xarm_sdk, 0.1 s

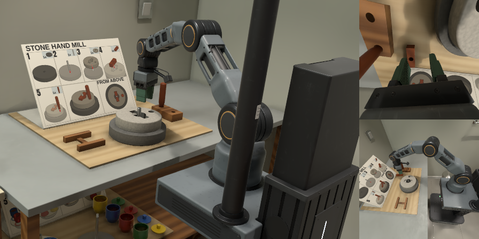R 621 -119 100, 0 1 -100, -38 92 1, 44. Base. Camera -606 943 625, 65 -67 -35, -69 -72 10
arm.set_servo_cartesian([620.7, -119.4, 100.5, 179.5, 0.1, -157.7])
arm.set_gripper_position(395)
base.move(0.0, 0.0, 0.0)

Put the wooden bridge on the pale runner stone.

arm.set_servo_cartesian([654.1, -133.6, 83.3, 179.6, 0.4, -167.4])
base.move(0.2, 0.0, 0.0)
